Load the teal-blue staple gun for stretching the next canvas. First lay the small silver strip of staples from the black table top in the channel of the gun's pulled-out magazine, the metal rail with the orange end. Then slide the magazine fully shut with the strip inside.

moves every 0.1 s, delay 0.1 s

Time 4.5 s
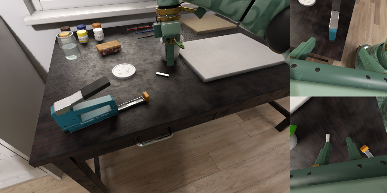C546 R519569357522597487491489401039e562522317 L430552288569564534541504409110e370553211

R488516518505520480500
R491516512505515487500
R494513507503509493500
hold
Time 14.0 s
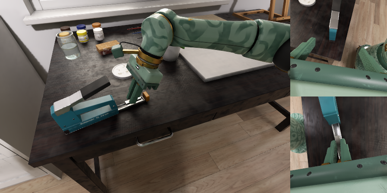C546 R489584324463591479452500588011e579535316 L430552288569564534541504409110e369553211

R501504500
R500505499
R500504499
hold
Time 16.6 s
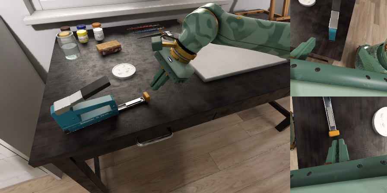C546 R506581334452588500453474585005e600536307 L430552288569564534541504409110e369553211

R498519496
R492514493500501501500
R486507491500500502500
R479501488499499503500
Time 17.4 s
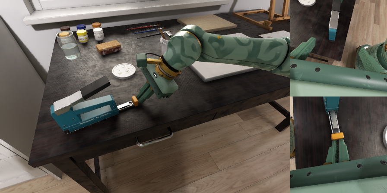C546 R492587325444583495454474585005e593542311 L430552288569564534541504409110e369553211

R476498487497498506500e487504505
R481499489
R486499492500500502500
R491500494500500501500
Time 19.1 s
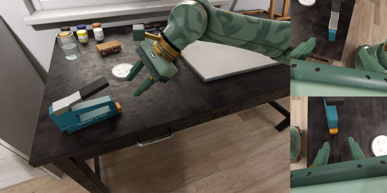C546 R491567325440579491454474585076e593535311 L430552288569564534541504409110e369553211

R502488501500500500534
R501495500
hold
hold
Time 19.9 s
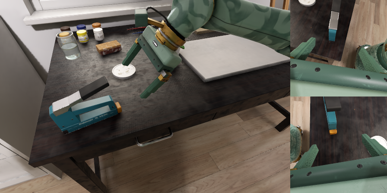C546 R491564325440579491454474585110e593534311 L430552288569564534541504409110e369553211

hold
hold
hold
hold
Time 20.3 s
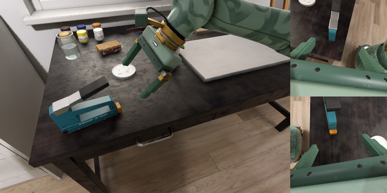C546 R491564325440579491454474585110e593534311 L430552288569564534541504409110e369553211

done
